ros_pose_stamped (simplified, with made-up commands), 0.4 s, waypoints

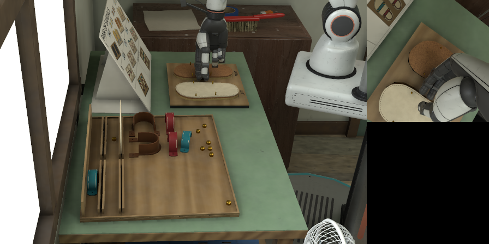R 474 142 57, -18 67 -72, 27 -67 -69, 14, tips 21 48 176, 34 84 178, 9 83 178, -14 57 93, -30 55 85. Base. Camera 86 1765 923, 23 -81 -54, -96 -29 4
pose: {position: {x: 0.4744, y: 0.1421, z: 0.0570}, orientation: {x: -0.913, y: -0.161, z: 0.034, w: 0.373}}
gripper: {position: 0.0140}
thumb: {thumb_x: 0.0210, thumb_y: 0.0485, thumb_z: 0.1764}
index: {index_x: 0.0338, index_y: 0.0842, index_z: 0.1780}
middle: {middle_x: 0.0088, middle_y: 0.0834, middle_z: 0.1778}
ring: {ring_x: -0.0140, ring_y: 0.0567, ring_z: 0.0933}
little: {little_x: -0.0299, little_y: 0.0553, little_z: 0.0849}
base: {forward: 0.0000, left: 0.0000, turn_left: 0.000}

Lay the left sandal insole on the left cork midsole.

pose: {position: {x: 0.4805, y: 0.1593, z: 0.0867}, orientation: {x: -0.913, y: -0.161, z: 0.035, w: 0.373}}
gripper: {position: 0.0209}
thumb: {thumb_x: 0.0210, thumb_y: 0.0455, thumb_z: 0.1764}
index: {index_x: 0.0338, index_y: 0.0872, index_z: 0.1780}
middle: {middle_x: 0.0088, middle_y: 0.0878, middle_z: 0.1778}
ring: {ring_x: -0.0141, ring_y: 0.0569, ring_z: 0.0935}
little: {little_x: -0.0300, little_y: 0.0558, little_z: 0.0843}
base: {forward: -0.0002, left: -0.0002, turn_left: 0.000}
